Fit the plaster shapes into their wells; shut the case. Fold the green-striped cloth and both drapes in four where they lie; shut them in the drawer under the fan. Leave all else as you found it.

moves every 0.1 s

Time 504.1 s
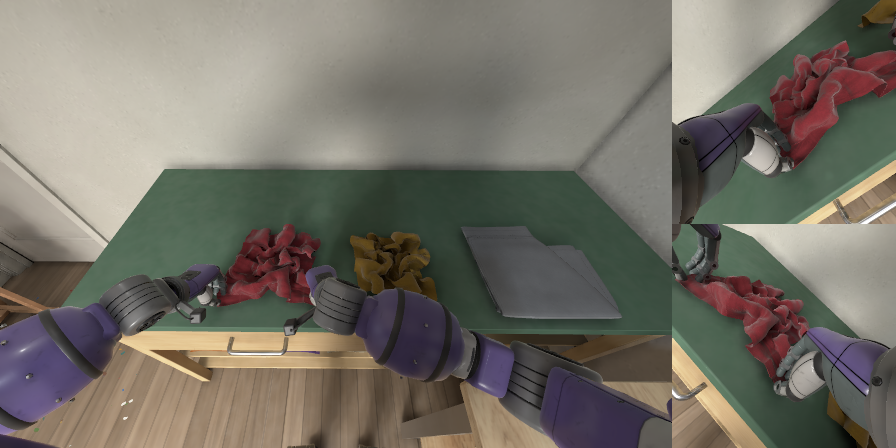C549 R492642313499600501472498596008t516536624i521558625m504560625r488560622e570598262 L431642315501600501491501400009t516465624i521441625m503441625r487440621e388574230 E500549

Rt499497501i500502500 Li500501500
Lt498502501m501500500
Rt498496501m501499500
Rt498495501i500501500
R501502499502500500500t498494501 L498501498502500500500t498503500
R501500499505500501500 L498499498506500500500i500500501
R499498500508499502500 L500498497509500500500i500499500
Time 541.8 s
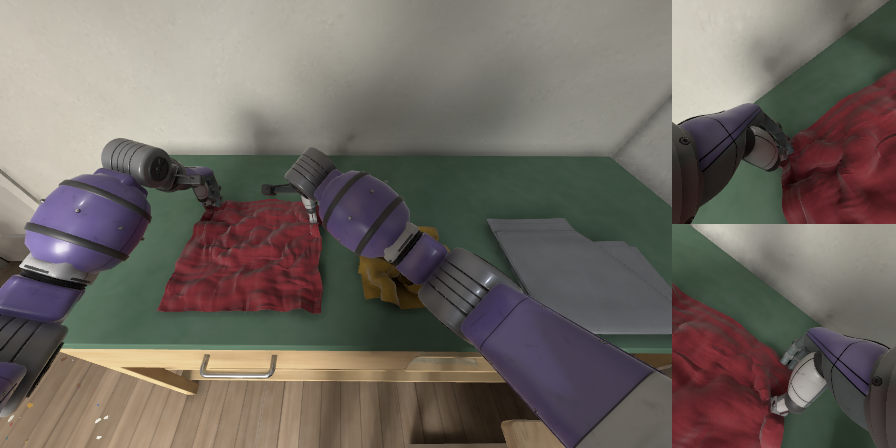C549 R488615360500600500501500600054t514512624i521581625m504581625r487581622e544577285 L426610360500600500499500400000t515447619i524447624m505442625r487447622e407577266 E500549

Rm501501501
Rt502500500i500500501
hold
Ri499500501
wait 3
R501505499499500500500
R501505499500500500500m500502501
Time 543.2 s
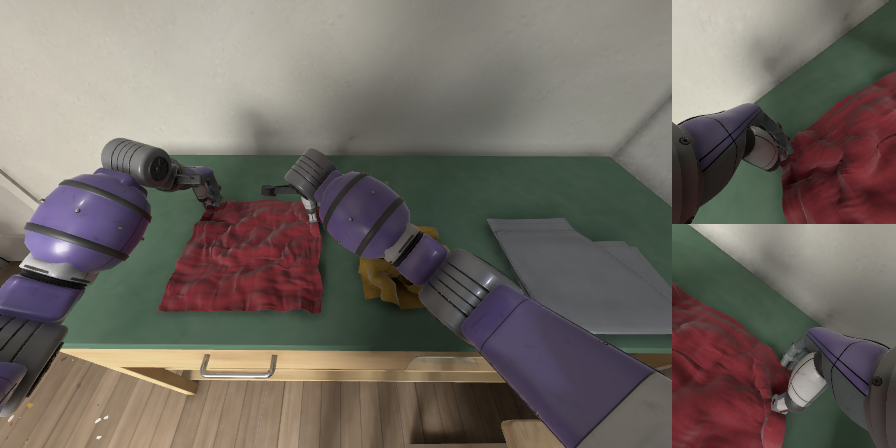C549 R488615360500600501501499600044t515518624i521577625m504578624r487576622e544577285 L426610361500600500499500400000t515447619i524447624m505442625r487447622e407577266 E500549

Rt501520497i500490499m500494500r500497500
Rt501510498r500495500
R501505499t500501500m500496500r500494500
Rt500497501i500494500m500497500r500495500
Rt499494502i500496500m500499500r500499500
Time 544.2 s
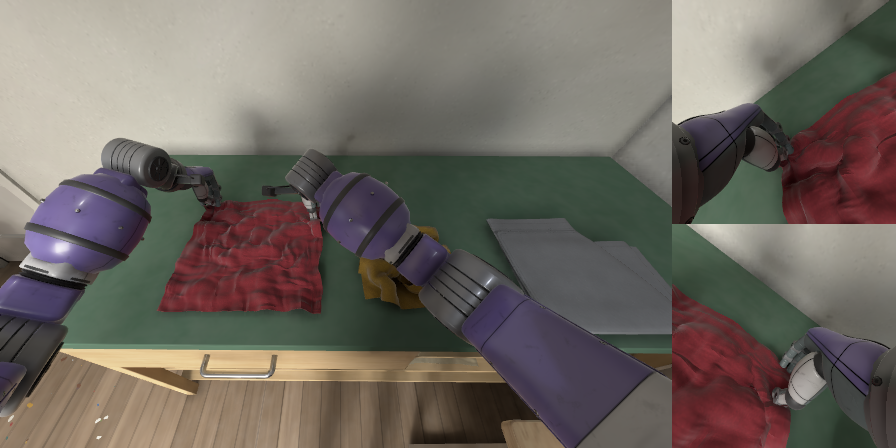C549 R488615360500600502501498600035t515524623i521575625m504574625r487575622e545577285 L426610360500600500499500400000t515447619i524447624m505442625r487447622e407577266 E500549

Rt500487502m500504501
Ri500500501m500501501r500499500
Rt500498501r500495500
R501506498t500505500i500497500m500499500
R501506498t501508499i500495499m500497500r500496500
Rt501508499i500494499r500498500
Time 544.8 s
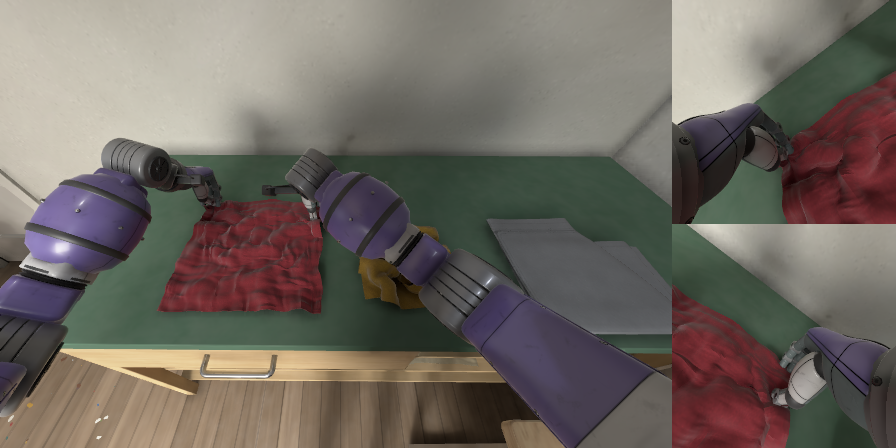C549 R488615360500600501501499600035t515525624i521574625m504574625r487571622e544577285 L426610361500600500499500400000t515447619i524447624m505442625r487447622e407577266 E500549

Rt501509498i500493499m500496499r500498500
R501505500t501510498i500495499m500495499r500498500
Rt501509498i500496499m500494499r500498500
Rt500508498i500495499m500494499r500498500
R500505498t500507498i500495499m500494499r500498500
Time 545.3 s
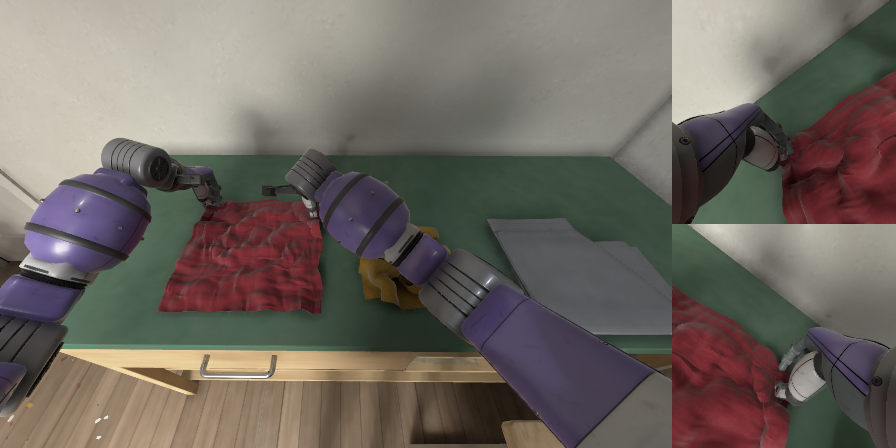C549 R488615360500600502501498600018t516536622i521566624m504572624r487568622e545577285 L426610360500600500499500400000t515447619i524447624m505442625r487447622e407577265 E500549

Rt500504499r500498500
R500505498t500499501i500499500m500495500r500498500
Rt499495502i500500501m500498501r500498500
R501506498t499494502i500501501r500498500
Rt499495502
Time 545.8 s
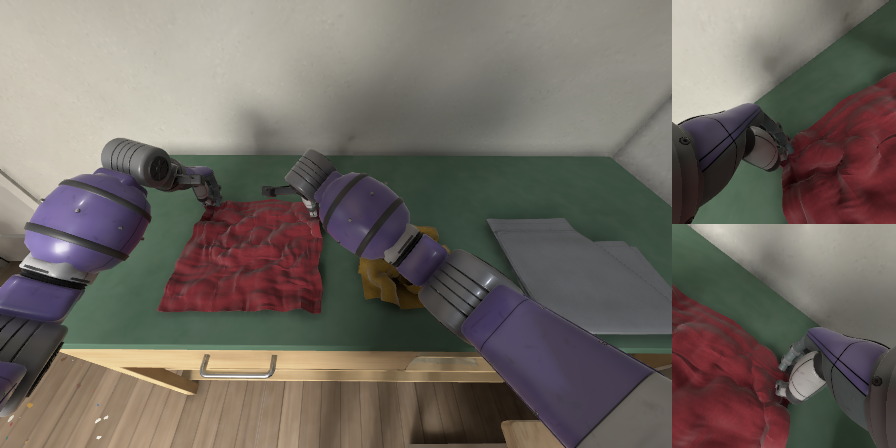C549 R488615360500600502501498600016t516536622i521565624m504568624r487565622e544577285 L426610361500600500499500400000t515447619i524447624m505442625r487447622e407577266 E500549

Rt500495502
Rt500492502i500501501m500499501r500503500
R501506498m500498501
Rt500493502r500501500
R500506498t500499500m500499500r500497500
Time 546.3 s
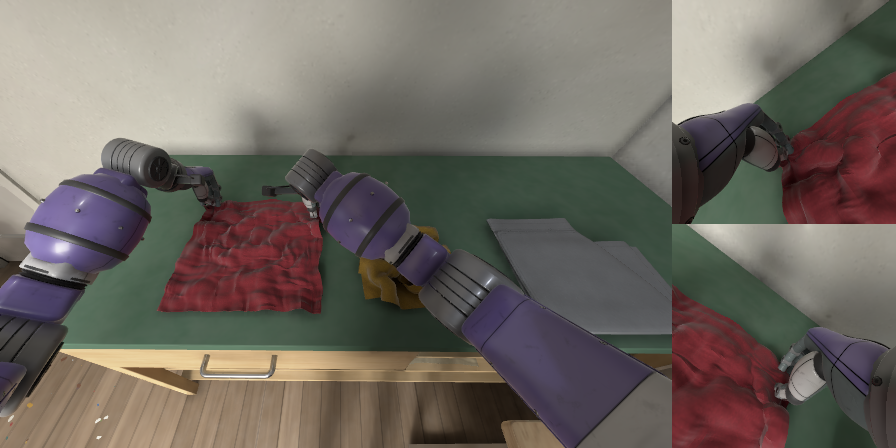C549 R488615360500600502501498600019t515533623i521565625m504567625r487566622e545577285 L426610360500600500499500400000t515447619i524447624m505442625r487447622e407577265 E500549

Rt500507498i500497499m500498499
Rt501514496i500493498m500496498r500497500
Rt501516495i500491498m500495499
R501505498t502520491i499486496m500493498
Rt502516492i499485495m500494498r500498500
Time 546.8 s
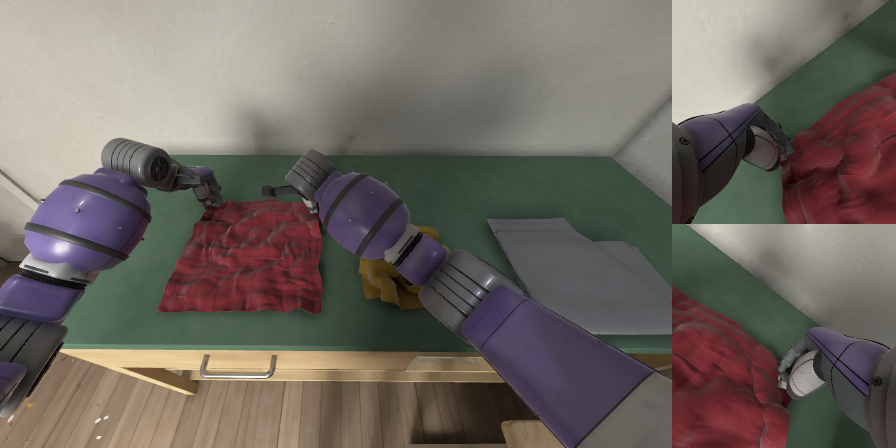C549 R488615360500600502501498600000t517552617i521560624m504561623r487563622e544577285 L426610360500600500499500400000t515447619i524447624m505442625r487447622e407577265 E500549

Rt501510496m500495499
R501505498i500488496m500497499r500498500
Rt502507497m500497500r500498500
R500500500500500500500t499483508i500505502m500504503r500499500
Rt500493504i500499500m500502502r500498500
Rt501505499i499492498m500498500
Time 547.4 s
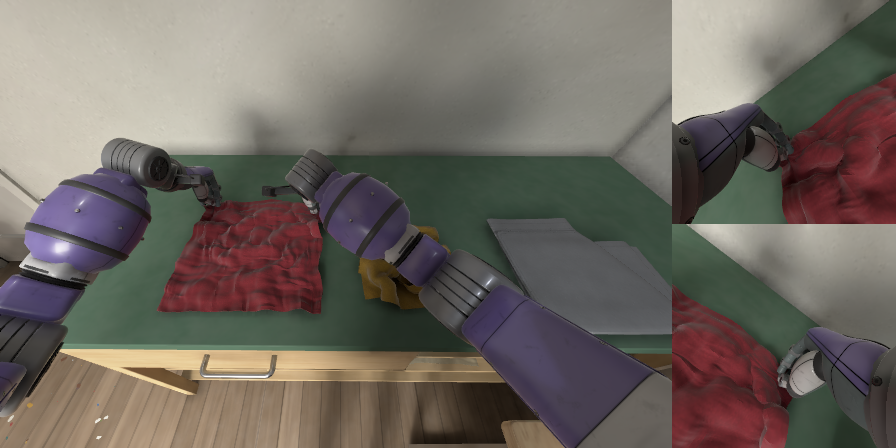C549 R488615360500600502501498600000t516545622i521560624m504560624r487560622e545577285 L426610360500600500499500400000t515447619i524447624m505442625r487447622e407577265 E500549

Rt503521489i499487495m500493497r500497500
hold
Rt502511495i500491497m500497499
Rt502503499i500495499m500500501
Rt501501500i500496499m500501501
R500499500t501496502i500498500m500502501r500501500
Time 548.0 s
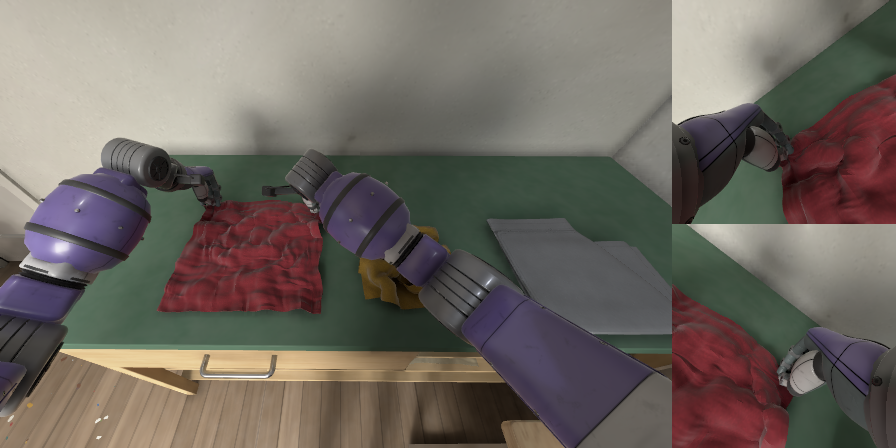C549 R488615360500600502501498600000t515550620i521559624m504556624r487557622e544577285 L426610360500600500499500400000t515447619i524447624m505442625r487447622e407577265 E500549

R500497500t500488503i500501500m500504501r500503500
R500495501t500480504i500506501m500508502r500508500
R500493501499500500500t500486503i500503501m500504501r500504500
R500493500t500487502i500507501m500507501r500507500
R500493500t500495500i500502500m500502500r500502500
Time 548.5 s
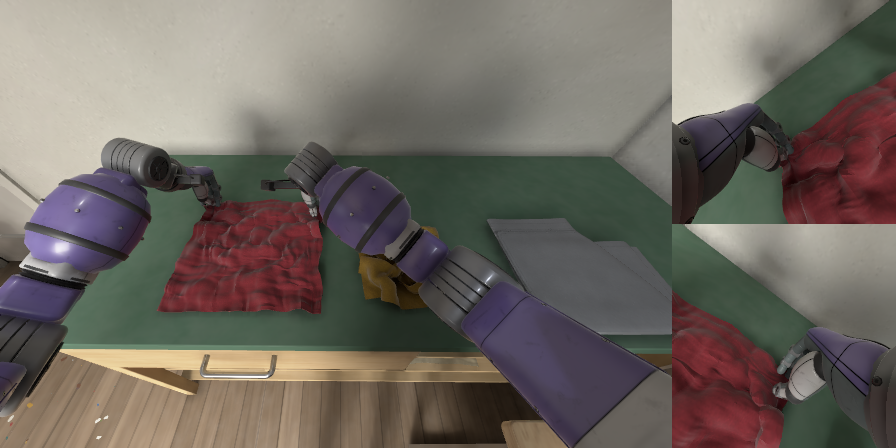C549 R488612360500600501501499600019t515530624i521564625m504564625r487565622e544576285 L426610360500600500499500400000t515447619i524447624m505442625r487447622e407577265 E500549

R500494500t500492500i500507500m500507500r500507500
R500493500499499500500t500498500i500501500m500501500r500501500
R500494499t500494500i500506500m500506500r500506500
R500494499t500498500i500502500m500502500r500502500
R501495498t500492500i500508500m500508500r500508500
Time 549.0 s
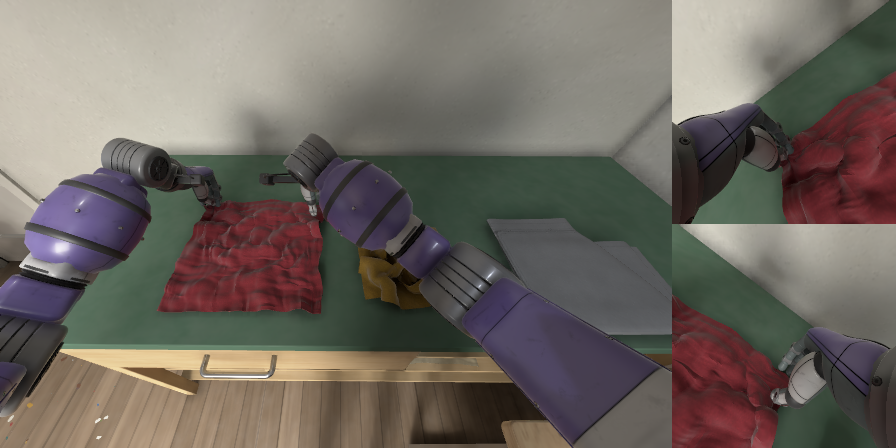C549 R489609360500600500501500600031t515524624i521570625m504570625r487571622e545575286 L426610360500600500499500400000t515447619i524447624m505442625r487447622e407577265 E500549

R501495496t500498500i500502500m500502500r500502499
R501497495t500493500i500507500m500507500r500507499
R502497494t500498500i500502500m500502500r500502500
R502497494t500493500i500507500m500507500r500507500
R502498494t500498500i500501500m500501500r500502500
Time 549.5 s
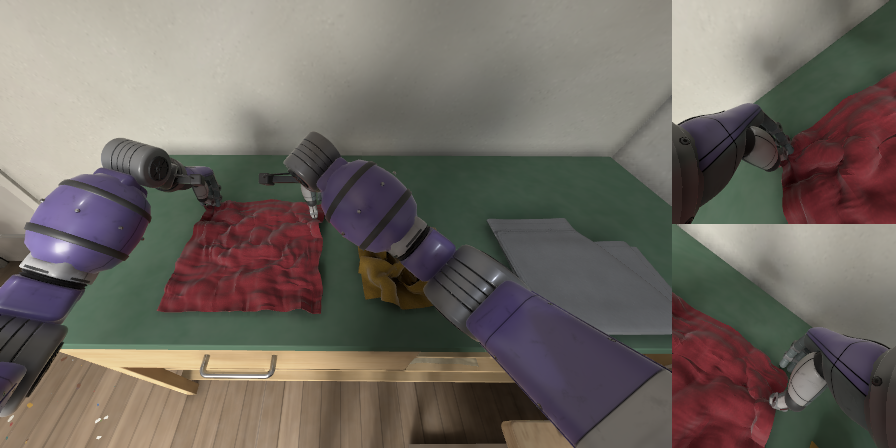C549 R489607357500600500500500600047t515516624i521578625m504578625r487578622e546576286 L426610360500600500499500400000t515447619i524447624m505442625r487447622e407577265 E500549

R501498494t500493500i500506500m500506500r500507500
R501497494t500498500i500502500m500502500r500502500
R502497494t500493500i500507500m500507500r500507500
R502498494t500498500i500502500m500502500r500501500
R502499494t500493500i500506500m500506500r500506500
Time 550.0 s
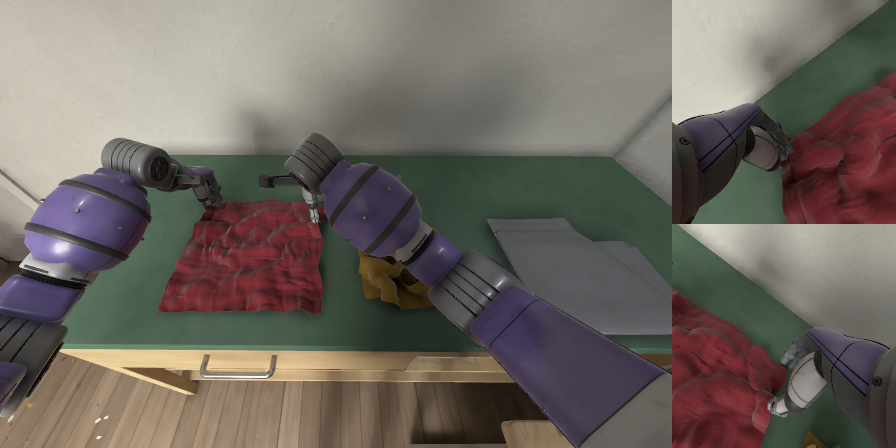C549 R490605354500600500501500600058t515510624i521584625m504584626r487584622e548578285 L426610360500600500499500400000t515447619i524447624m505442625r487447622e407577265 E500549

R501500494t500498500i500502500m500502500r500501500
R500502494t500493500i500507500m500507500r500507500
R500503494t500497500i500502500m501502500r501502500
R500503495t500492500i500507500m501507500r501507500
R500504496t500497500i500502500m500502500r500503500
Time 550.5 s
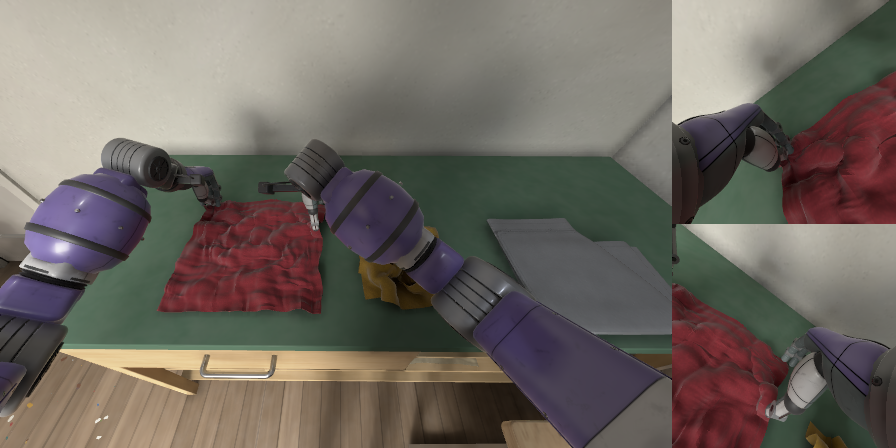C549 R490606351500600500501500600073t515503625i521591626m504591626r488591622e549579283 L426610360500600500499500400000t515447619i524447624m505442625r487447622e407577265 E500549

R500506498t500493500i500508500m500508500r500508500
R500507499t500497500i500503500m500503500r500503500
R500507499t500492500i500508500m500508500r500508500
R500506500t500496500i500503500m500503500r500503500
R500506500t501494500i500505500m500506500r500506500
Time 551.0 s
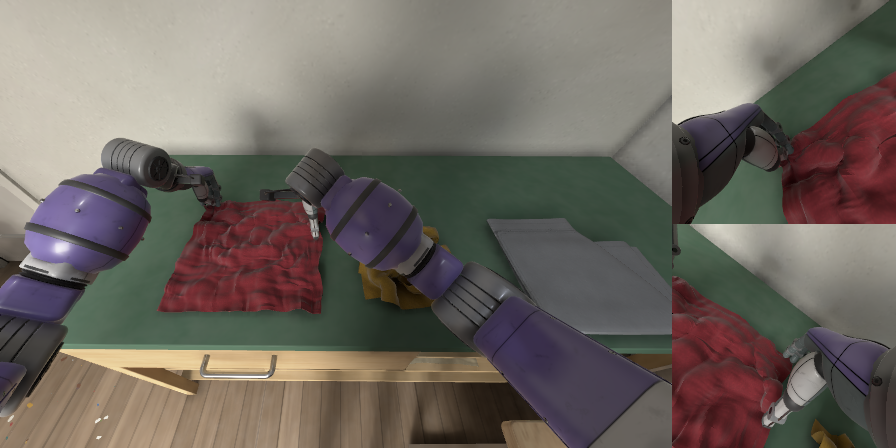C549 R490610350500600500501500600090t514494625i521599626m504599626r488599622e549581282 L426610360500600500499500400000t515447619i524447624m505442625r487447622e407577265 E500549

R500505500i500503500
R500504500
R500503500
hold
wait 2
R500501500
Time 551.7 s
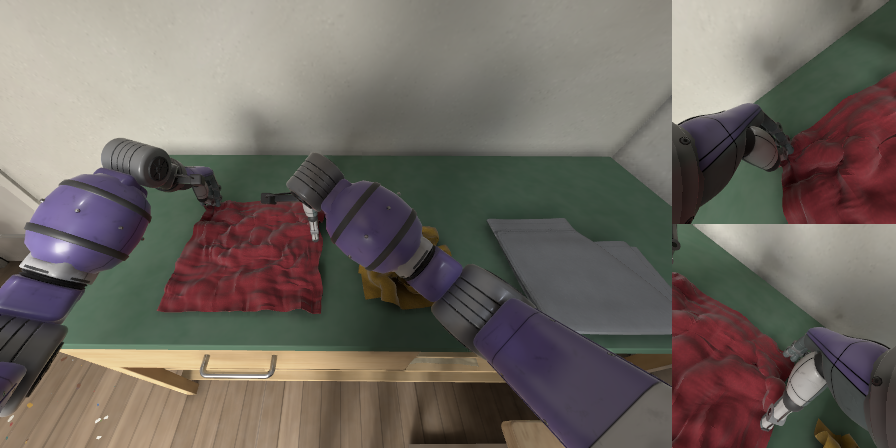C549 R490611350500600500501500600095t515491624i521601626m504602626r488603622e549581282 L426610360500600500499500400000t515447619i524447624m505442625r487447622e407577265 E500549

R500503501
R500504502
R500504503
R500504502
R500504501
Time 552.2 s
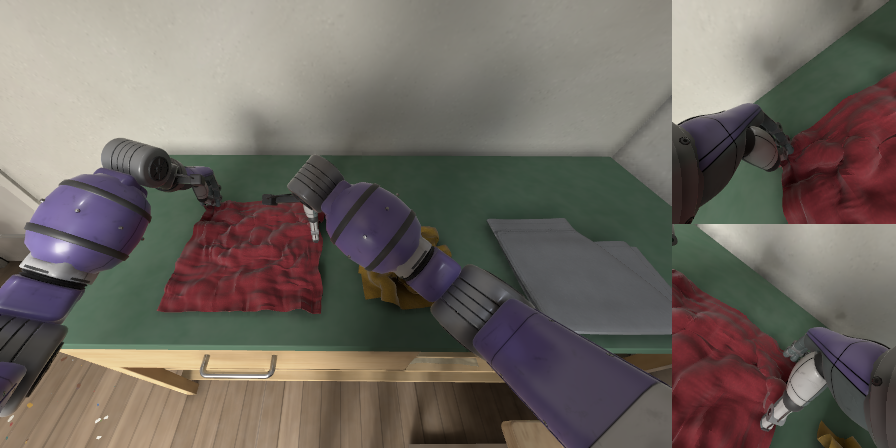C549 R491613351500600500500500600095t515491624i521601626m504602626r488603622e549582281 L426610360500600500499500400000t515447619i524447624m505442625r487447622e407577265 E500549

R500504500
R500504500
R500504500
R500504500
R500505500m500501500
